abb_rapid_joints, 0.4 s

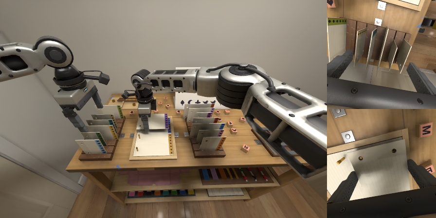R joints 92 -4 -103 60 -82 80 -26, 493 60 49, 0 0 -100, 100 -1 0, 99. L joints 103 56 -94 109 99 -94 -38, 416 243 158, 0 0 -100, -100 1 0, 110. Torso joints 409. Base. Head -2 40. Camera 125 -3 431, 76 -3 -65, -3 -100 0
T_ROB_R: MoveAbsJ [91.8,-3.8,-103.1,60.2,-82.1,79.6,-26.2], vmax, fine, tool0;
T_ROB_R: g_MoveTo 99.2;
T_ROB_L: MoveAbsJ [103.2,56.5,-94.2,109.0,99.2,-94.2,-38.0], vmax, fine, tool0;
T_ROB_L: g_MoveTo 110.0;
Set_torso [408.9];
Set_base [0.0,0.0,0.0];
Set_head [-2.0,40.4];

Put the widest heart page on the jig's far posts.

T_ROB_R: MoveAbsJ [89.7,-4.2,-104.2,59.3,-83.3,77.8,-26.4], vmax, fine, tool0;
T_ROB_R: g_MoveTo 94.0;
